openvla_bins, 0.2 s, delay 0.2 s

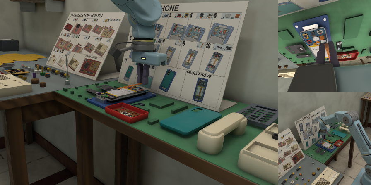R 7 -39 720, -4 96 28, 72 22 -66, 10. Camera 222, 4 -96 -28

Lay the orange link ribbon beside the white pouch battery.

124 134 131 128 128 128 28
